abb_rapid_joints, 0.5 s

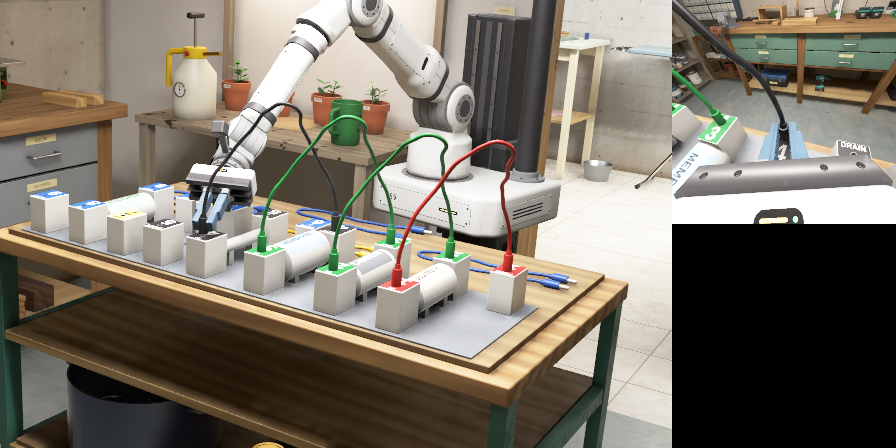R joints 1 49 88 -59 -32 -140, 837 84 965, 78 44 -45, 49 -87 1, 13. Torso joints 512. Base. Camera 1876 1263 1424, -73 -63 -28, -66 75 6
MoveAbsJ [1.3,49.5,88.4,-59.5,-32.0,-140.1], vmax, fine, tool0;
g_MoveTo 13.0;
Set_torso [512.5];
Set_base [0.0,0.0,0.0];

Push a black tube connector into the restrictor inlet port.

MoveAbsJ [1.1,50.6,87.6,-61.4,-30.3,-137.9], vmax, fine, tool0;
g_MoveTo 0.3;
Set_torso [511.2];
Set_base [-0.2,0.0,0.0];
